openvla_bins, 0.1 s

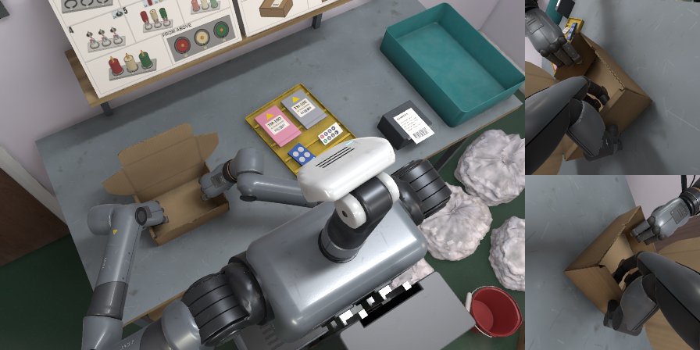R -142 35 1251, -14 1 99, -88 46 -13, 7, tips 16 30 107, 25 61 109, 6 46 69, -13 41 59. L -327 140 1211, -27 27 92, -88 32 -35, 4, tips 17 -30 108, 25 -54 106, 6 -48 67, -14 -43 56. Base. Camera 1189, 3 -44 -90

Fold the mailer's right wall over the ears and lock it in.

127 128 126 119 118 132 0 127 122 131 129 133 131 128 129 128 128 129 127 128 128 128 128 128 128 0 128 128 128 128 128 128 128 128 128 128 128 128 128 128 128
